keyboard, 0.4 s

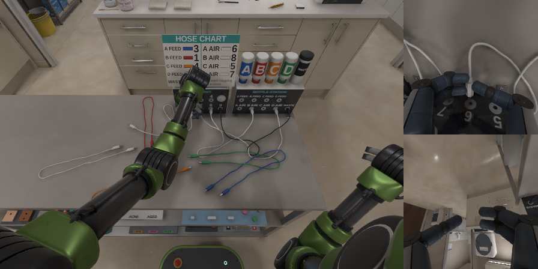R 582 557 307, 32 72 61, -91 6 41, 27, tips 0 -23 130, 12 21 131, -12 21 130. L -48 683 585, 17 98 7, -98 17 9, 4, tips 0 10 127, 12 -11 130, -12 -12 131. Base. Head 0 54. Camera 1566, 0 82 58, 100 0 0

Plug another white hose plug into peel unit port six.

L> a1 w4 i1 q1 x4
